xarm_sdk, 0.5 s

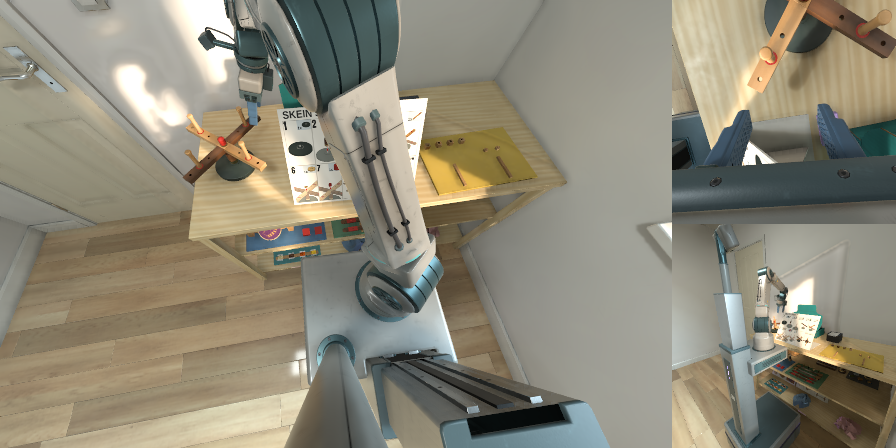R 534 294 267, 3 26 -97, 100 -9 0, 60. Base. Head -7 65. Camera -17 143 687, 41 -5 -91, -12 -99 0
arm.set_servo_cartesian([533.6, 294.4, 267.2, 179.8, -15.2, 85.0])
arm.set_gripper_position(467)
base.move(0.0, 0.0, 0.0)
head.move(-7.0, 65.3)

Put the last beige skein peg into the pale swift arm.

finish()
